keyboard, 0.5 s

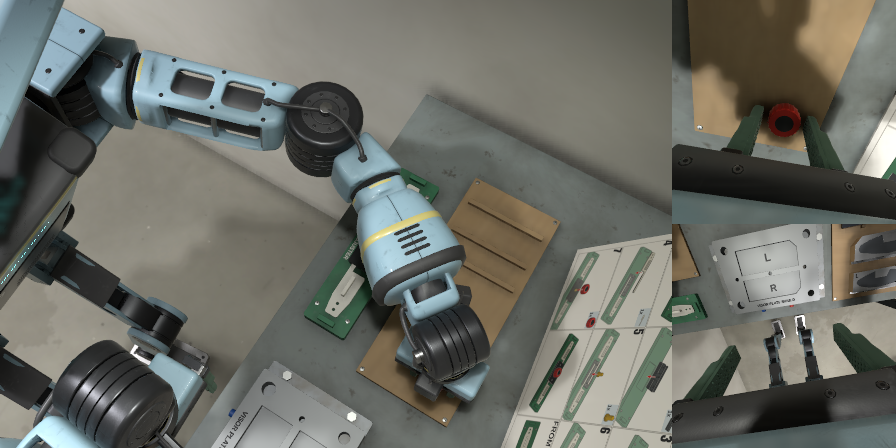R -196 787 107, 0 100 0, -49 0 -87, 110. L 108 1027 214, 0 100 0, 85 0 -52, 48. Base. Camera 1044, -3 91 41, 100 3 0

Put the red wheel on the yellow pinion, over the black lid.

L> f1 x4
